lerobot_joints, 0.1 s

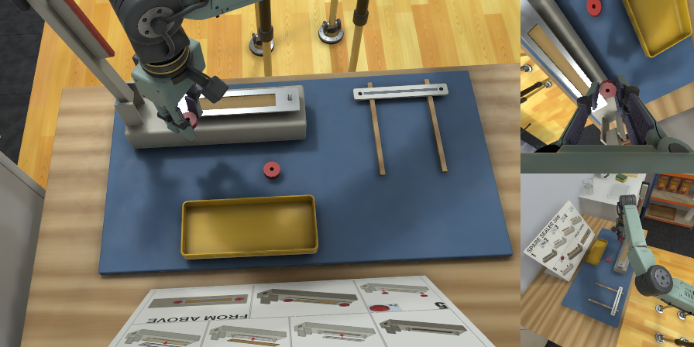R joints -4 113 89 74 68 97 -121, 701 -341 925, 0 0 -100, 76 -65 0, 26. Torso joints 555. Camera 1113 -260 1580, -42 2 -91, 16 98 -6
{"j1.pos": -3.7, "j2.pos": 112.6, "j3.pos": 88.8, "j4.pos": 74.0, "j5.pos": 68.3, "j6.pos": 97.2, "j7.pos": -121.3, "grip.pos": 22, "t1.pos": 555.4}

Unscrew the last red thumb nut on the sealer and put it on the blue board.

{"j1.pos": -4.4, "j2.pos": 109.5, "j3.pos": 88.3, "j4.pos": 71.1, "j5.pos": 71.9, "j6.pos": 97.8, "j7.pos": -95.2, "grip.pos": 16, "t1.pos": 555.3}
